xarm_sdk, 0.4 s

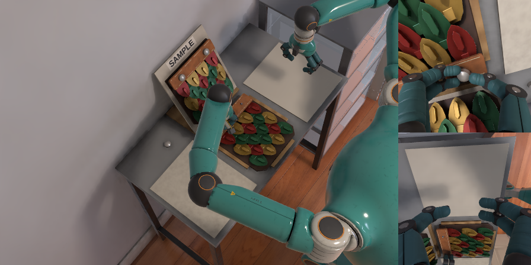R 431 -288 120, 1 0 -100, -99 11 -1, 44, tips 0 -31 129, 12 30 131, -12 30 130. L 563 10 37, 9 -4 -100, 50 87 1, 13, tips 0 15 129, 12 -14 132, -12 -15 132. Base. Camera 72 649 1546, 32 -35 -88, -84 -54 -9
right.set_servo_cartesian([431.3, -288.4, 120.4, -179.5, -0.1, -96.1])
right.set_gripper_position(296)
right.move_thumb(0.0, -31.2, 129.2)
right.move_index(11.5, 30.0, 130.6)
right.move_middle(-11.5, 29.8, 130.5)
left.set_servo_cartesian([562.6, 9.5, 37.1, 179.3, 5.7, 150.2])
left.set_gripper_position(86)
left.move_thumb(0.0, 15.4, 129.0)
left.move_index(11.5, -13.9, 131.6)
left.move_middle(-11.5, -15.0, 131.9)
base.move(0.0, 0.0, 0.0)

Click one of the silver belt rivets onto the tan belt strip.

right.set_servo_cartesian([431.0, -288.0, 120.5, -179.4, 0.0, -96.1])
right.set_gripper_position(293)
right.move_thumb(0.0, -30.6, 129.4)
right.move_index(11.5, 30.3, 130.6)
right.move_middle(-11.5, 30.1, 130.5)
left.set_servo_cartesian([561.9, 9.2, 42.6, 187.1, 7.3, 151.1])
left.set_gripper_position(0)
left.move_thumb(0.0, 0.7, 119.0)
left.move_index(11.5, -1.1, 124.1)
left.move_middle(-11.5, -3.3, 126.1)
